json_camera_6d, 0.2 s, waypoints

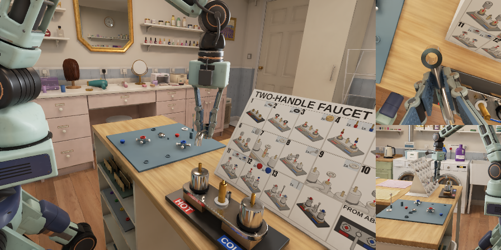R 49 10 600, -4 94 34, 95 14 -27, 17. Base. Camera 362, 3 -95 -31
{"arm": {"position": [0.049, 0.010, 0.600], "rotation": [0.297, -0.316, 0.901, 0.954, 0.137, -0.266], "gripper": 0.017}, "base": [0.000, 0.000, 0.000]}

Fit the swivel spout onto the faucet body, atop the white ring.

{"arm": {"position": [0.050, 0.021, 0.554], "rotation": [0.426, -0.286, 0.858, 0.904, 0.170, -0.393], "gripper": 0.009}, "base": [0.000, 0.000, 0.000]}
